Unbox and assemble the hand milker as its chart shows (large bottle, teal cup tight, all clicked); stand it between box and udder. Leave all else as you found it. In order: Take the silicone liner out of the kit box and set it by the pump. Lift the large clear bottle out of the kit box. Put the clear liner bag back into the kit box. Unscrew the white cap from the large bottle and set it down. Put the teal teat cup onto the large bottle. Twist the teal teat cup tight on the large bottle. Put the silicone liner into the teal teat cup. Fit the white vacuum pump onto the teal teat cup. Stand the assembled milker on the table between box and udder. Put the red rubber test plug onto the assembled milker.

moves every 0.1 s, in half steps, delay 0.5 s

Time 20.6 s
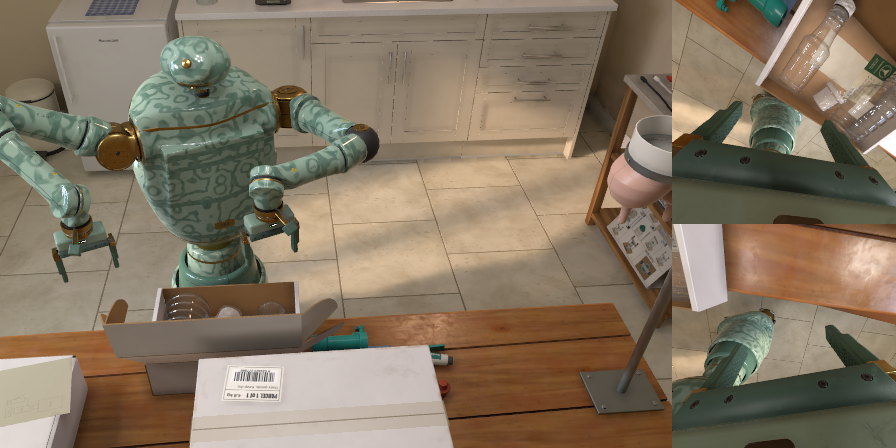C539 R353778546500600501410500456110e302682578 L464769551501600501410501456110e518716598

hold
R500494500 L498494501e499486503
R499482503e497486504 L499482503e495458507
R499468503e495472504 L499466503e491434513
R499456503e496464506 L499452503e487424515
R499452503e495462509 L499450503497500499500e487430515
R500456500e495464507 L500456500e488442512
R500462500e494468501 L500464500500500500500e489452510
R500464500e493468499 L500462500e489454510
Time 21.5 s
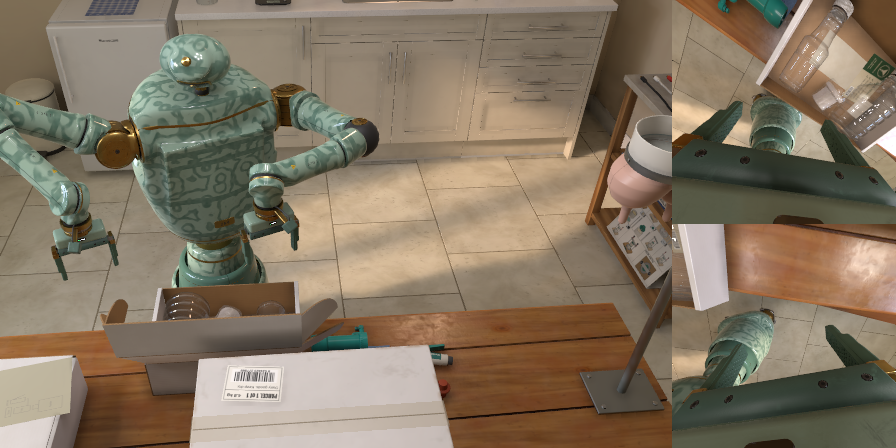C539 R353776547500600501410500456110e302681578 L464766551501600501410501456110e518712599

R500462500e496466500 L501462502e491454509
R501462502e496466502 L501462502e491456509
R501462502e496468502 L500462500e491456509
R500464500e496468500 L500464500e490458507
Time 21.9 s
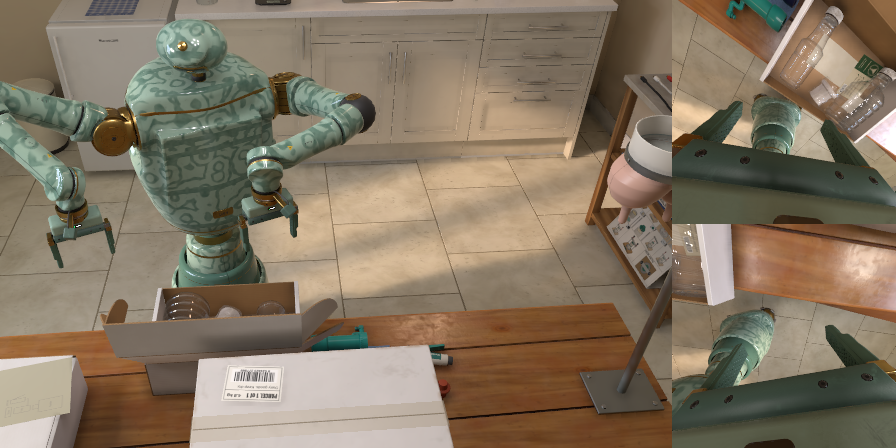C539 R353766547500600501410500456110e301673580 L464756551501600500410501456110e515697602

R500464500e497468499 L500464500e490458507
R500466500e497468499 L500466500e492460506
R500472500e497470495 L500472500e491462504
R500482500e497476490 L500482500e493470503
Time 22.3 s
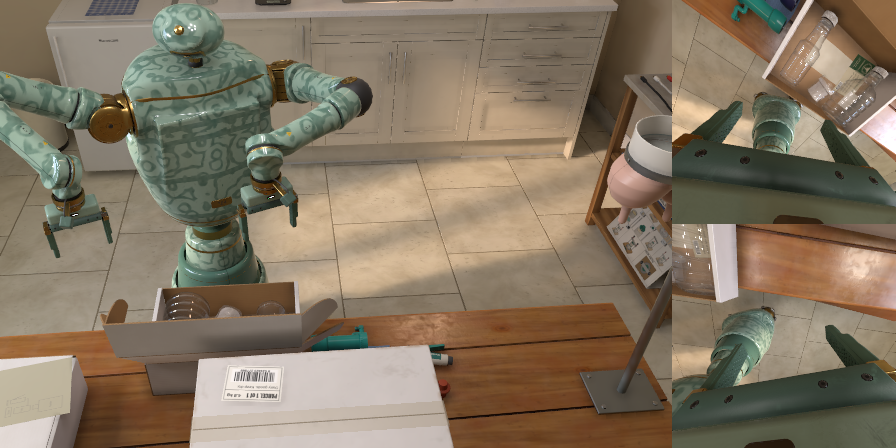C539 R353758547500600501410500456110e301666580 L464748551501600500410501456110e513687603

L500494500e496484502
L500500500501500502500
hold
L503496501500500500500
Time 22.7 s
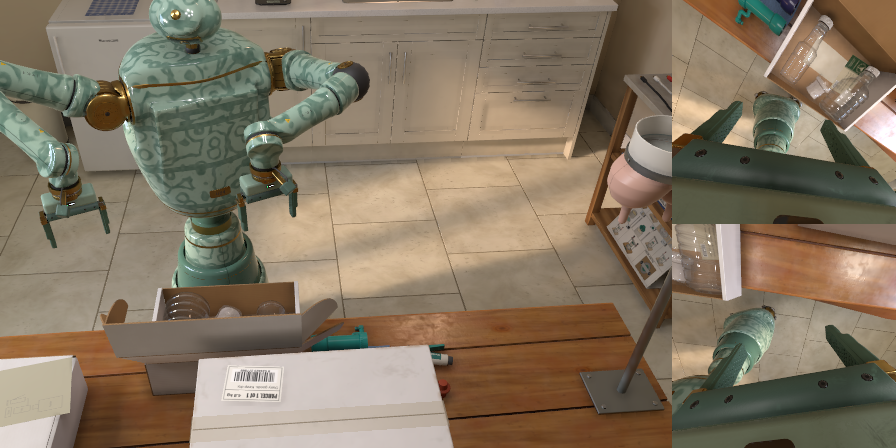C539 R353750547500600501410500456110e300659579 L464740551501600500410501456110e511677605

L501498502
L503500505500502500500
L510506511500506500500
L521514521500510500494
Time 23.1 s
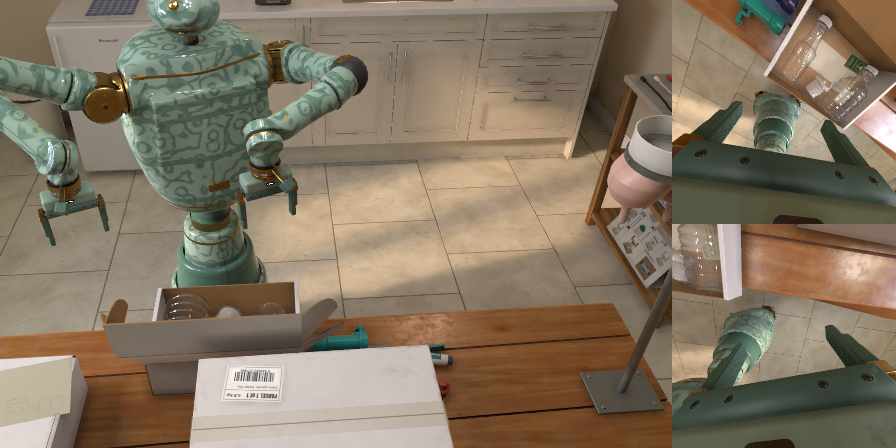C539 R353749547500600501410500456110e300656578 L464739551500600501410501456110e510674605

L538526537500518500500
L550536549500526500495
L556542557500530500500
L562544559499532498495
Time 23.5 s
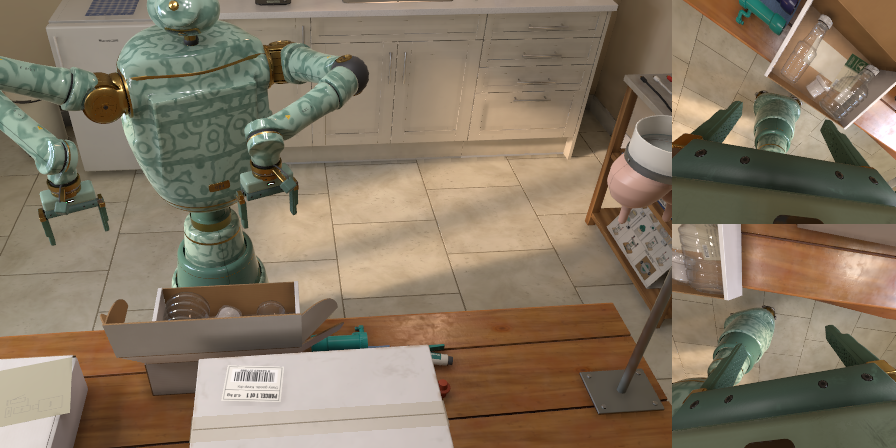C539 R353749547500600501410500456110e300656578 L464739551500600501410501457110e510674606

L562544561499532498500
L560544560500530500496
L556542557500528500500
L547536548502526499500
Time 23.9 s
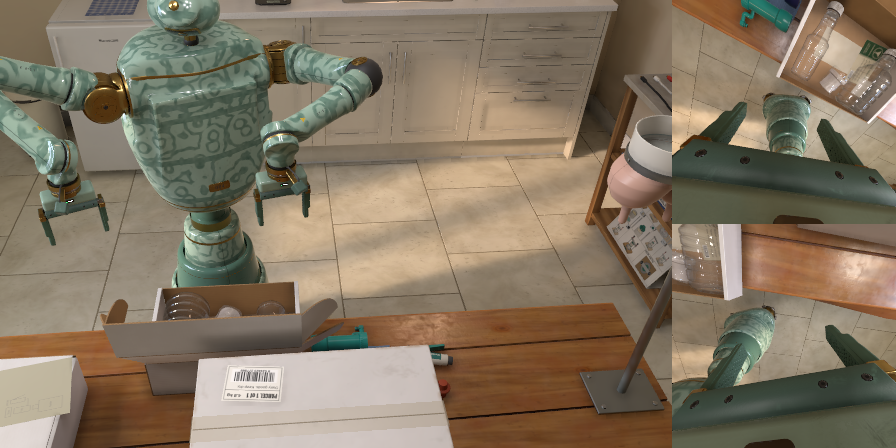C539 R353749546500600501410500456110e300656578 L472745558500600501405500469099e519678611

L533524533502518499500
L520512519499510498500
L509504509
L502500504502500499497
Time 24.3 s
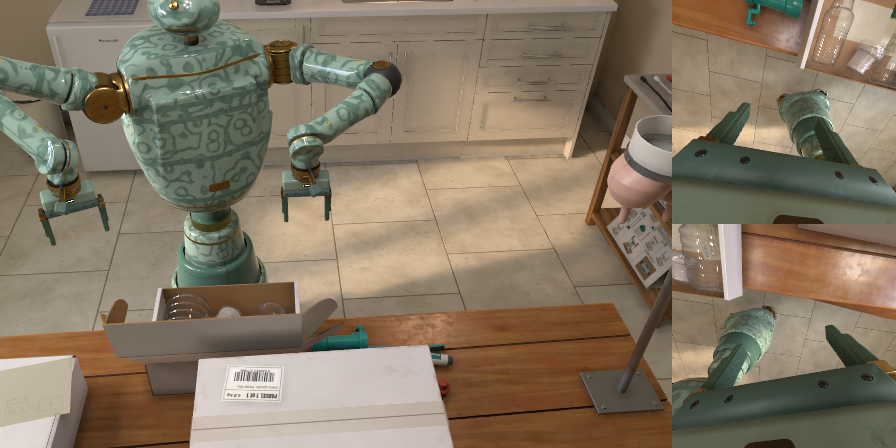C539 R353749547500600501410500456110e300656578 L485755571500600500400500492090e532686625

L498500501502500499497
L500500500500500500500
hold
L500498500
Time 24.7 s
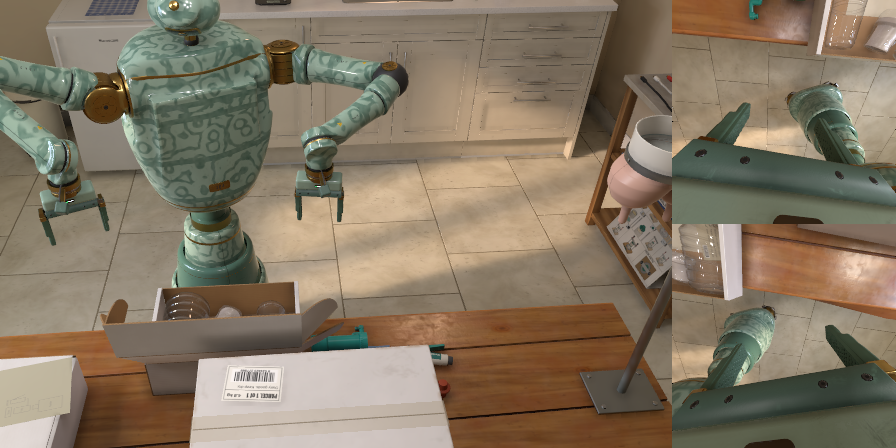C539 R353749547500600501410500456110e300656578 L493760579500600499400500507090e537691634

hold
hold
hold
R503498501499502498500
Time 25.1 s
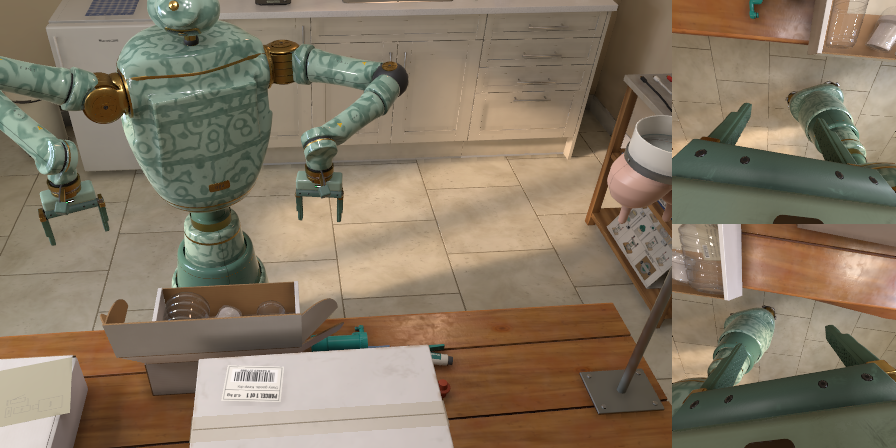C539 R353749546500600501410500456110e300656578 L493761579501600500400501507087e538691634

R508500503502506495500
R513502505505512491500e496508500
R522504505507520486500e493512499
R532504507508530479500e488516503
R544502508511538472500e484526503
R552500506516544468500e480534501
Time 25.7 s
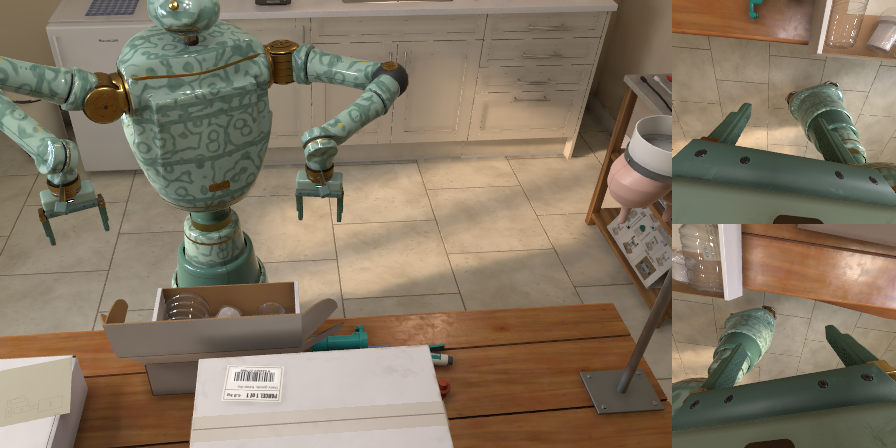C539 R353749546500600501410501457110e300656578 L493761579500600500400500507087e538691634

R559496503520552464500e480538501
R568492499527560458500e480542501
R575486495534566455500e479550499
R581476488541570452500e480556496
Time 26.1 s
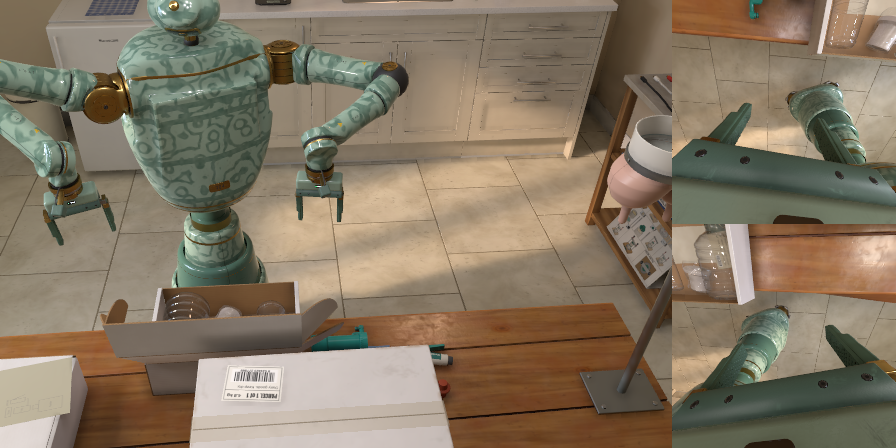C539 R358750547511599504405512471110e298659578 L493761579500600500400500507087e538691634

R582468481549576450500e484564494
R581460470557578448500
R579454458569580445500
R572454448579580442500
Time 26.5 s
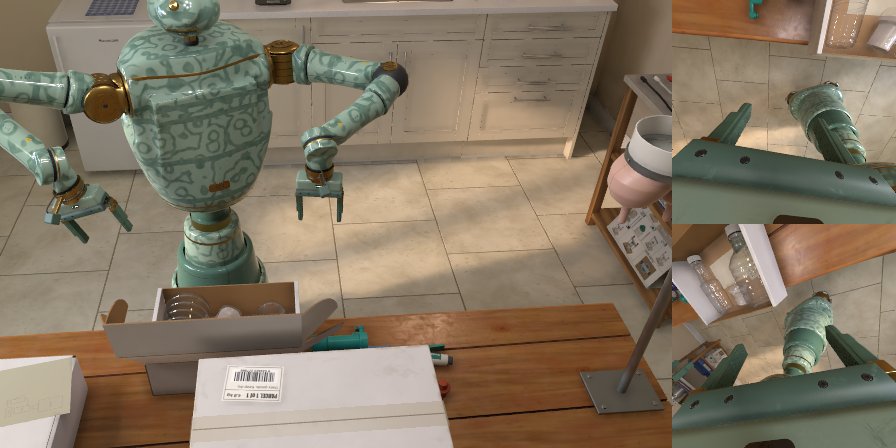C539 R371749548539591509408538512110e294667578 L493761579500600500400500507087e538691634

R566456439588580443500
R560460431599576442500
R552470424607572440500
R547484422614568441500
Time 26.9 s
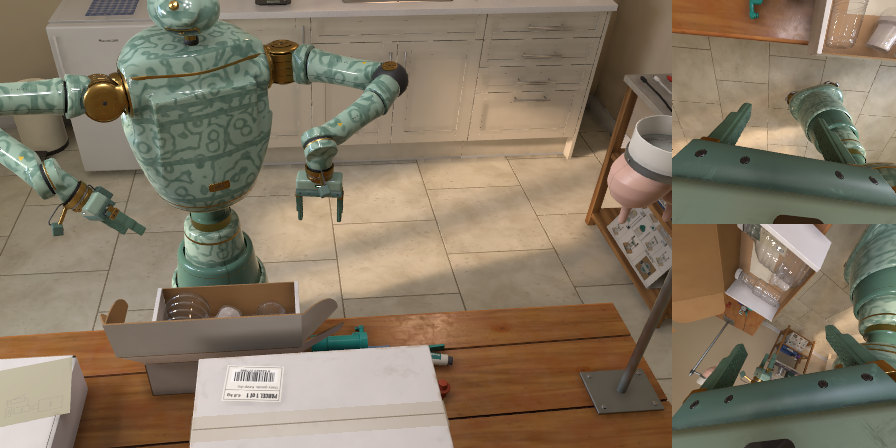C539 R388743544574568506449549571110e291680577 L493761579500600500400500507087e537691634

R546502425621562442500
R548522433626558444500
R548542444627554450500e551564462
R550558456625552456500e554562465
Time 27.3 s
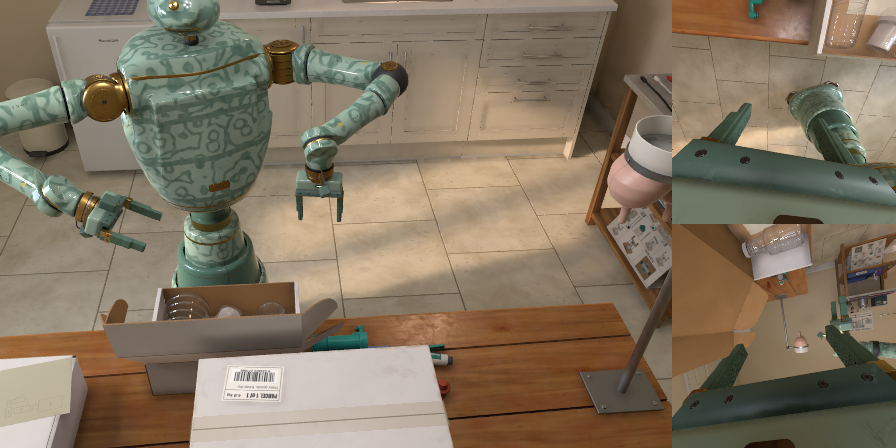C539 R401734533592537491507506600110e291696573 L493761579500600500400500507087e537691634

R549572468624550463500e561556464
R547578482619552470500e561544464
R543584497611552478500e563536465
R540584510604552486500e566528466
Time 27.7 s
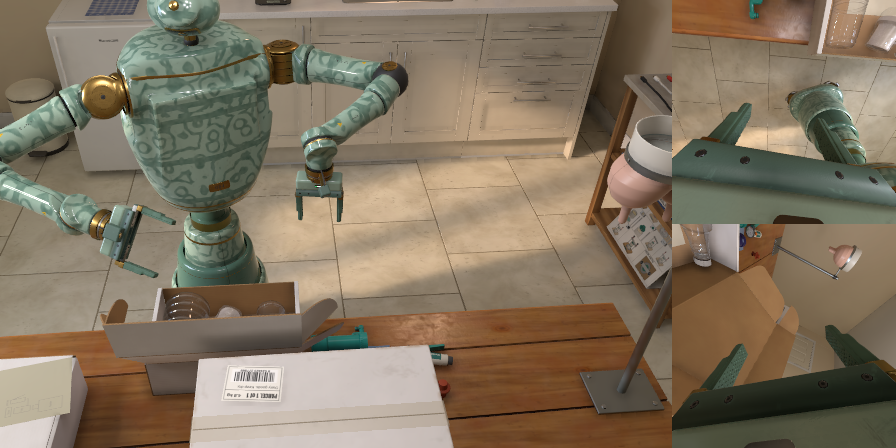C539 R413734515592515463531414541110e298712567 L493760579501600500400501507087e537691634

R539580526599550493500e567522468
R535574541590548499500e568514470
R530566554583546507500e568510470
R526556563575544513500e568506472
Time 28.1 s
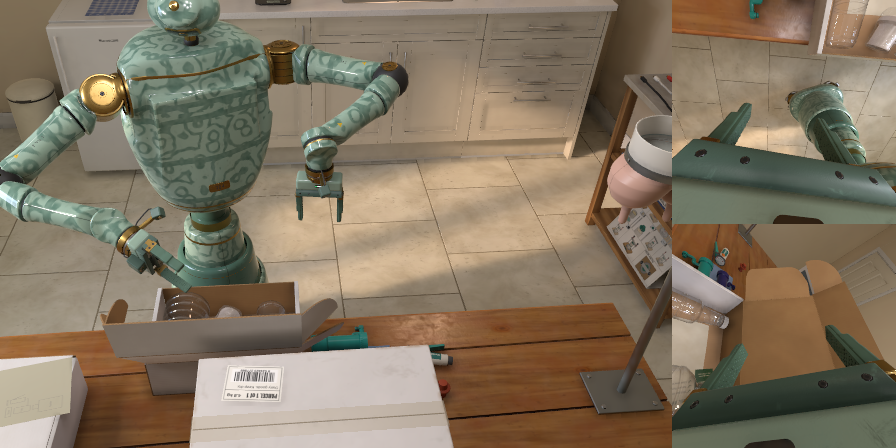C539 R423749507581532450501415448110e311724559 L493761579501600500400501507087e538691634

R521548567566542517500e568502474
R515536568557540522500e567496477
R510528566548536526500e566494480
R506518564540532528500
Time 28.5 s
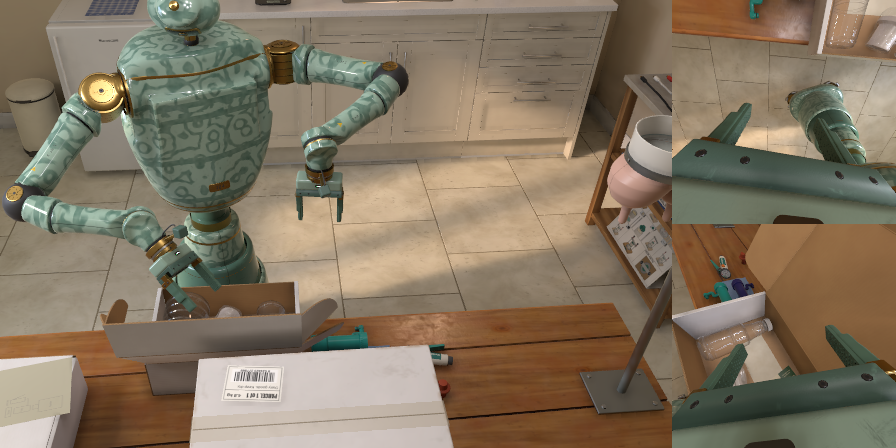C539 R432766512566562457467472410110e325729552 L493761579501600500400501507087e537691634

R501512557533530527500
R496504553526526527500
R495500545519522526500
R496496537514518524500e543490493
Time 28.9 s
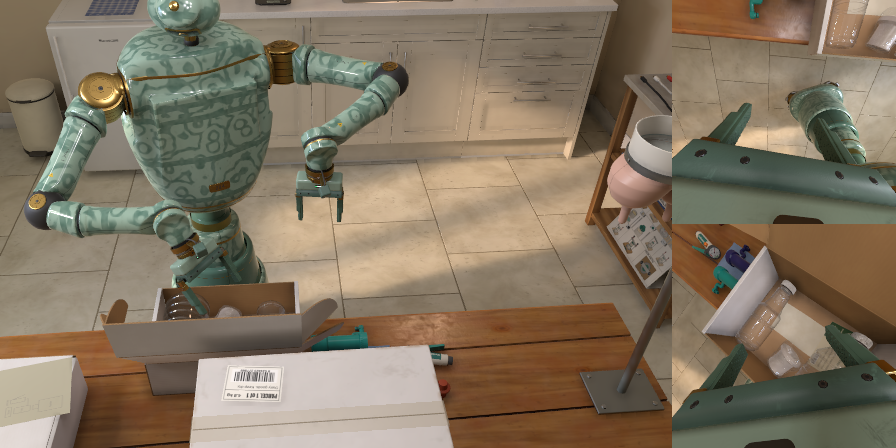C539 R437777526546586477440511421110e339730547 L493761579501600500400501507087e538691634

R495496531510516522500e539494497
R495494527509514518500e532492498
R494494520505510515500e525492497
R496494515503508512500e521494497
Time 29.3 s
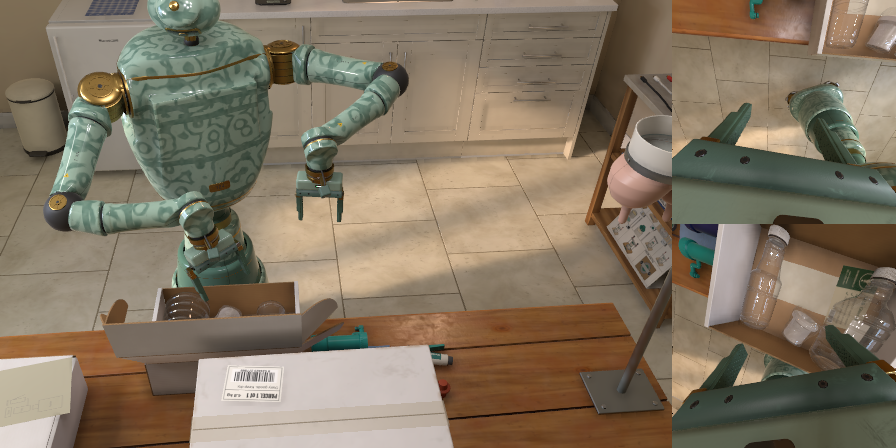C539 R437780539524597492421515440110e351728543 L493761579500600500400501507087e538691634

R496496511503506510500e517494499
R497496508501504506500e511496499
hold
hold
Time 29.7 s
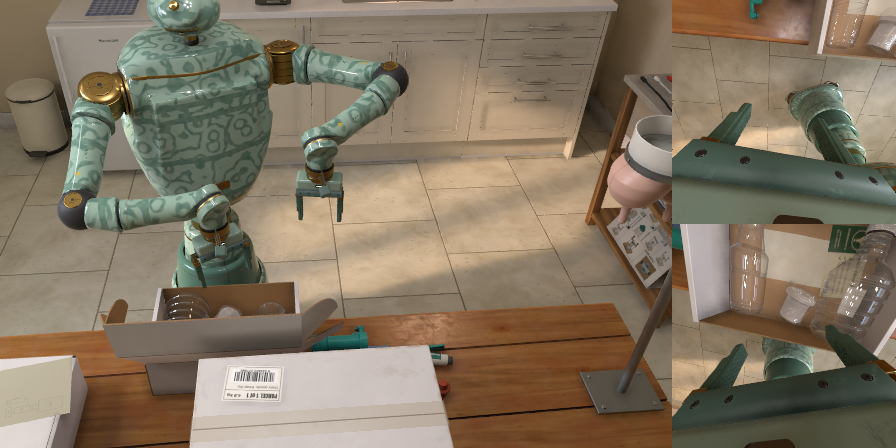C539 R436780545509600498413507451110e359726542 L493761579500600500400500507087e538691634

hold
B500501499
B503504493
B508511483
